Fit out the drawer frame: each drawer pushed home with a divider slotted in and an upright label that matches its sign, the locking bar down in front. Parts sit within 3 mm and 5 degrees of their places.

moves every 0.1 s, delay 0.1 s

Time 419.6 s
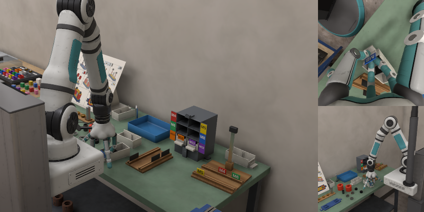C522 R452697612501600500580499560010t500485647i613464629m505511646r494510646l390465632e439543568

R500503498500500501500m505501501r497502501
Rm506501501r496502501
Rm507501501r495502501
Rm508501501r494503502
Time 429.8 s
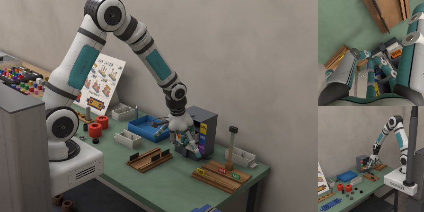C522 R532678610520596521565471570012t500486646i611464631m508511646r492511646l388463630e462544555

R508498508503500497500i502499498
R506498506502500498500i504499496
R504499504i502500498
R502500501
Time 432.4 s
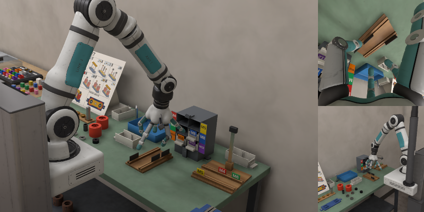C522 R504674611490598515432482571078t500452646i613464629m528538647r472538647l388463630e455541554

R488502508498470497500
R488502511498469497500
R487502514498469497500
R485503516499470497500
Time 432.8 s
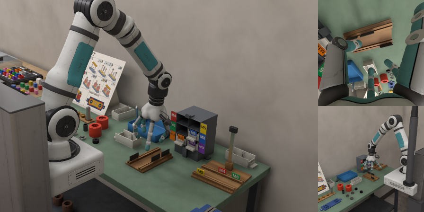C522 R498675615489599507406488532078t500452646i613464629m528538647r472538647l388463630e454542558

R484504520499470497500
R484505524499470497500
R481507530500470497500
R479508535501470497500
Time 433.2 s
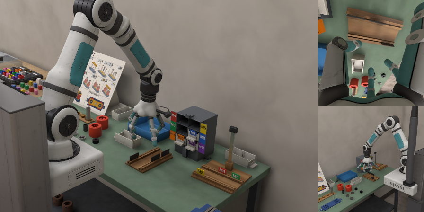C522 R491677624492600500401492486078t500452646i613464629m528538647r472538647l388463630e452544564

R478510539501471497500
R478511542502472497500
R479510540502475497500
R481508535502479498500
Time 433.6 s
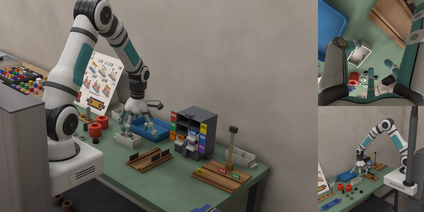C522 R481682642498600499417497444078t500452646i613464629m528538647r472538647l388463630e450549575

R487506524501485499500
R493503512501492499500
R497501505501496500500
hold
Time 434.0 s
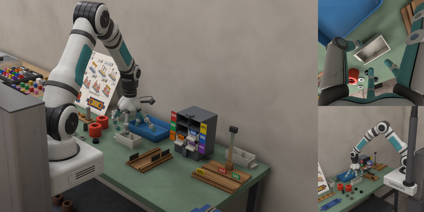C522 R475685653500600499434500425078t500452646i613464629m528538647r472538647l388463630e447554583

R499499500
R499499499501500500500
R500499499
hold
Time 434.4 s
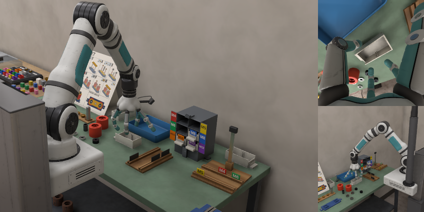C522 R475685654500600500434500425078t500452646i613464629m528538647r472538647l388463630e447554583

hold
hold
R498503497
R497509495
R496515494
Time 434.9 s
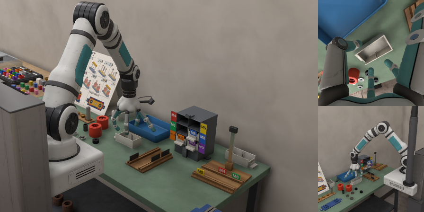C522 R474686654500600500434500425078t500452646i613464629m528538647r472538647l388463630e447554583

R497518494
R498516496
R500512498
R500506499
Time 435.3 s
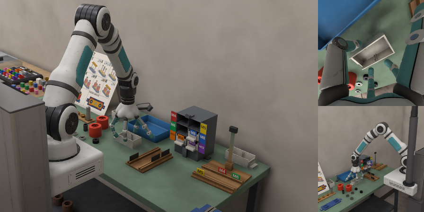C522 R473694652500600500434500425078t500452646i613464629m528538647r472538647l388463630e448557586

hold
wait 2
Rt500501500m499499500r501498500
Rt500504500m497496500r503496500
Rr503496500
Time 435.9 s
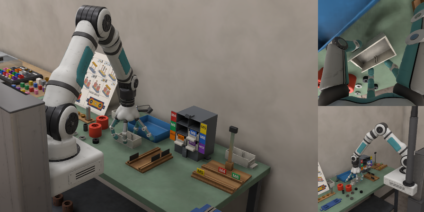C522 R473695652500600500434500425077t500453646i613464629m527538647r473537647l388463630e449557586

Rt500504500m497496500r503496500
Rt500504500m497496500r503496500
Rt500504500m497496500r503496500
Rt500504500m497496500r503496500
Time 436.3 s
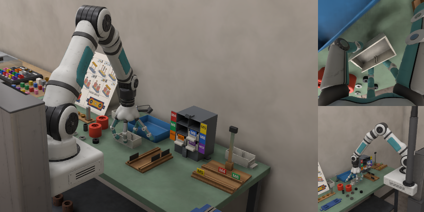C522 R473695652500600500434500425065t500458646i613464629m523533647r477532647l388463630e449557586

Rt500504500m497496500r503496500
Rt500499500m497496500r501498500
Rt500501500m500499500
Rt500506498i498500502m498497498r503496498l501500501
Rt500511497i494501505m497495498r505493497l504501503
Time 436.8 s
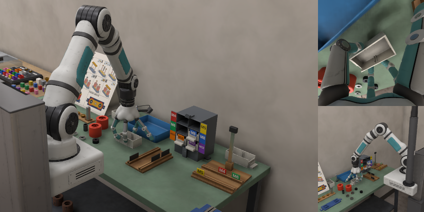C522 R473695652500600500434500425059t500460647i613464629m521530647r478530647l388463630e449557586

R500498499t500512496m495492497r506492497l507502506
R500493498i494502505r505492497l506502505
R500486498500502500500i494502505r504491497l506502505
R501482496500508500500i494502505l506502505
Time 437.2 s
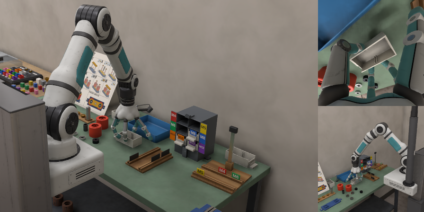C522 R473693652500600500434500425057t500462646i607465634m520529646r480529646l394465635e448557586

R502481494500516500500i494502504l506502504
R503482491500523500500i494502504m496492497l505502504
R504482489500529500500i494502504
R504483488500531500500i493502504r504491497l503501502
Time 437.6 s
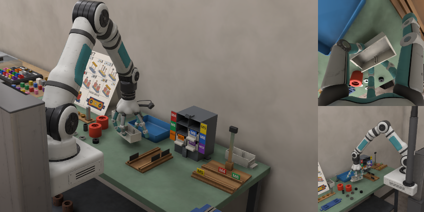C522 R474685649500600500416500446057t500462646i599468640m520529646r480529646l400468640e447553581

R505484488500531500500l500500499
R506485487500532500500
R507486486500532500500i496502502m497492497l502501501
R508487486500532500500l506502503
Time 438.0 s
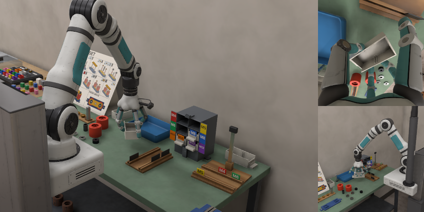C522 R477678644500600500400500498056t500462646i593470644m520529646r480529646l402468640e446547574

R509488485500532500500
R509490484500531500500t500511496i498501501r503491497l505502503
R510491483500531500500l504501502
R512492483500532501500
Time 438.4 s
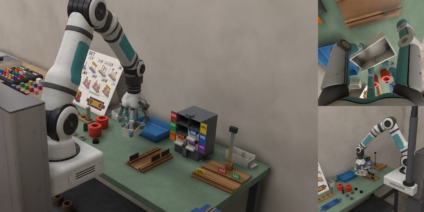C522 R481674638500600500408500539056t500462646i590471645m520529646r479529646l408470644e446545569

R512493482500532501500
R513494481499531500500
R514495481499531499500
R515496480500532500500
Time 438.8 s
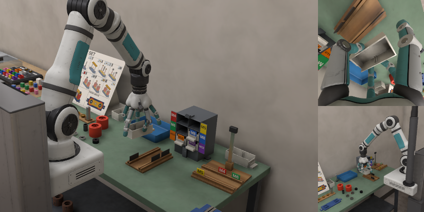C522 R487672631500600500437500578056t500461646i590471645m520529646r479529646l410471645e447543565

R516498479500532500500
R517498479500531500500
R517499479500531500500
R517501478500532499500m498492498r503491497
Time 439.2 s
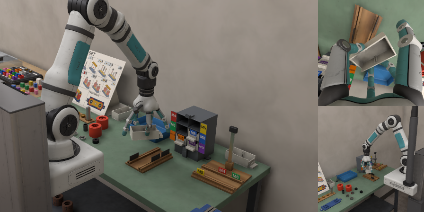C522 R494671622500600500481500598056t500461646i590471645m520529646r479529646l410471645e449542561

R518502478500532499500
R518503479500531500500
R518504480500531500500
R518505480500532500500
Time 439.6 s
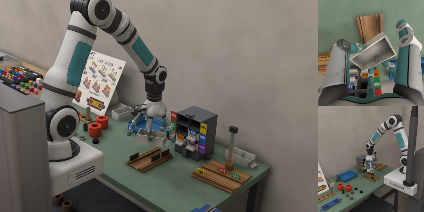C522 R502673614500600500529500596057t500461646i590471645m520529646r479528646l410471645e452541558

R518505480500532500500
R517506481500531500500
R517507483500531499500
R518508483500532499500
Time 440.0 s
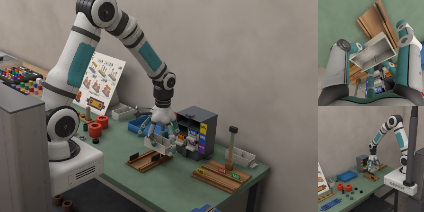C522 R511676606500600500571500571057t500461646i589471645m520529646r479528646l410471645e456542556

R518509484500532500500
R518510484500531500500
R517511485500531500500
R517512486500532500500t500512496r502490497
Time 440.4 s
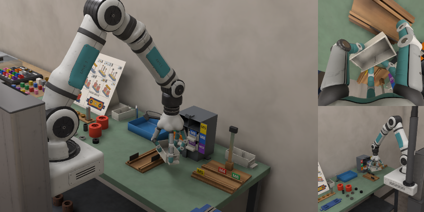C522 R520681599500600500597500523057t500461646i589471645m520529646r479528646l410471645e463545556

R517513487500531499500
R516512488500529499500
R513511489500526500500
R509508492500518500500
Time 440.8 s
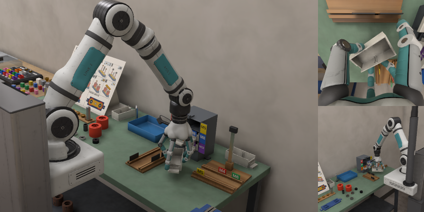C522 R527687594500600500598500479056t500461646i589471645m520529646r479528646l410471645e469549557

R505504496500510500500
R502501498500504499500m499491497
R501500499500502499500
R500499499500501500500
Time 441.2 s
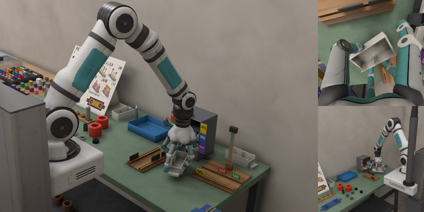C522 R529688593500600500595500470056t500461646i589471645m520529646r479528646l410471645e471550557

hold
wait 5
R499500499
hold
R499499499
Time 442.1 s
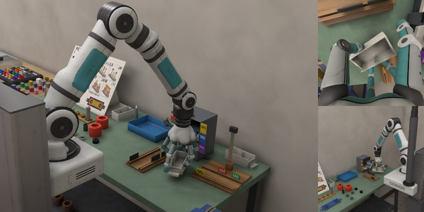C522 R529689593500600500595500469056t500461646i589471645m520528646r479528646l410471645e471550557

hold
hold
R500503499
R500508500500500501500
R500511500
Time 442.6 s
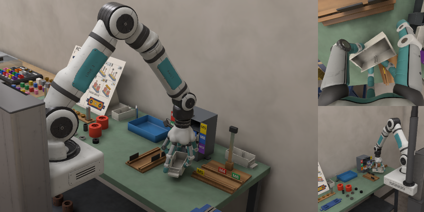C522 R529690593500600500595500469056t500461646i589471645m520528646r479528646l410471645e471550557

R501511499499500501500
R500508499
R500505499
R500502499
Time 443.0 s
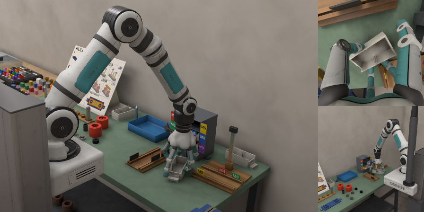C522 R529694593499600499595501469056t500461646i589471645m520528646r479528646l410471645e474553559

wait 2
Rt500509497m499494498r501493498
Rt500503499m500498499r500498499
Rt500499500m501500500r500501500
Rm500501500
Rm501501500r499501500
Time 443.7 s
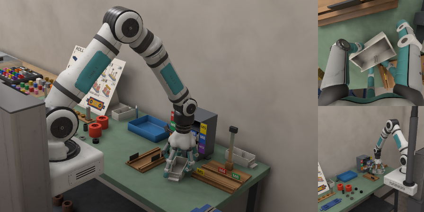C522 R529695593499600499595501469059t500459646i589471645m521529646r479530646l410471645e475553559

Rt500499500
Rt500497500m502502500r497502500
Rt500494500i508497496m505505500r495506500l492498496
Rt500496500i513496492m504505500l485495491
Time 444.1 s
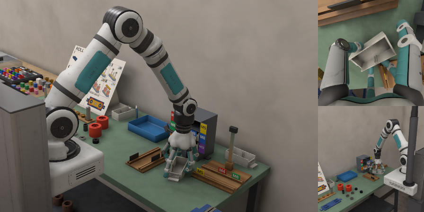C522 R529695593499600499595501469066t500456646i591471644m523532646r476532646l409470644e475553559

Rt500499500i516495489m503504501l485495491
Ri513496491l488496491
Ri509497493l491497492
Ri507497494m501501500l496499497
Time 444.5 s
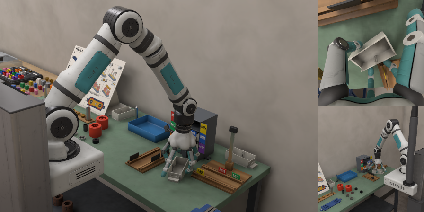C522 R529695593499600499595501469073t500455647i607466634m526536647r473536646l393465635e475553559

R499497499l497499498
R499493499l496499497
R499488499l496499496
R500486499
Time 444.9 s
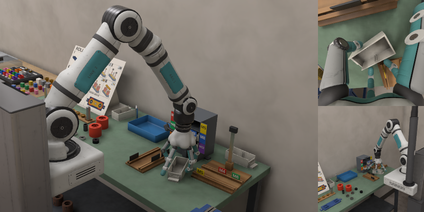C522 R529693593499600499595501469074t500455647i612463630m527536647r473536646l390464632e474553559

R500490499
hold
hold
hold
R499494499t500503500m498497500r502498500
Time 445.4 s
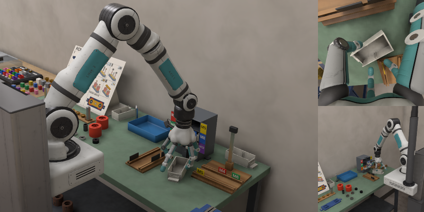C522 R529690593499600499595501469074t500455647i612463630m527537647r473536646l387464629e472551558

R499489499501498500500t500507500m496494500r504495500
R499489500501492500500t500510500m494492500r506492500
R498491500500486500500t500511500m493491500r507491500
R497493500500479500500t500511500m493491500r507491500
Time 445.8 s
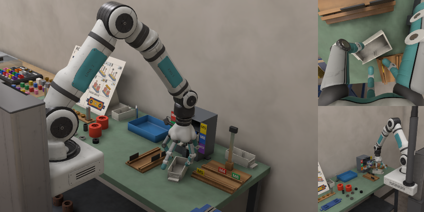C522 R529686593499600499597501474062t500462647i612463630m523532647r477532646l387464629e470549557

R496494501500473500500t500510500m493491500r507491500
R494494501500471500500t500510500m493490500r507491500
R492494502500470500500t500511500m493490500r507490500
R491495503500470500500t500507500m496495500r504495500
